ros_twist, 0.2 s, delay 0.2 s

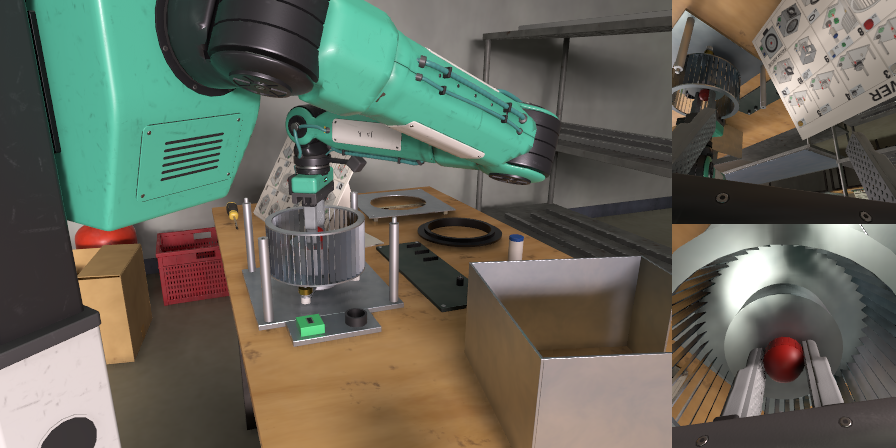R 420 -19 118, 0 0 -100, -95 -32 0, 31. L 575 337 384, 14 -59 -79, 99 1 16, 110. Base. Camera -330 -602 439, 78 55 -30, 57 -82 -3

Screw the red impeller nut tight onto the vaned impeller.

right_twist: {linear: {x: 0.000, y: 0.000, z: 0.000}, angular: {x: 0.00, y: 0.00, z: -0.02}}
right_gripper: {position: 0.046}
left_twist: {linear: {x: 0.000, y: 0.000, z: 0.000}, angular: {x: 0.00, y: 0.00, z: 0.00}}
left_gripper: {position: 0.110}
cmd_vel: {linear: {x: 0.000, y: 0.000}, angular: {z: 0.00}}
